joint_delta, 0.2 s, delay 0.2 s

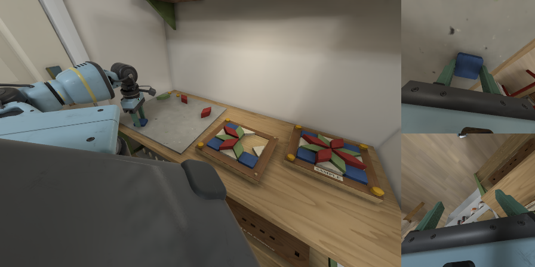R joints 158 35 -86 107 -56 103 -102, 412 -132 1062, 0 0 -100, 0 100 0, 110. L joints 122 136 -84 106 -87 92 -54, 120 682 846, 1 0 -100, -41 -91 -1, 50. Torso joints 288. Base. Head 68 39. Camera 181 80 1200, 29 72 -63, 93 -37 0

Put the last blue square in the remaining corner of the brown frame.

R498500499500499499500500 L485486564508525547547490 T501 B500500500 E499500
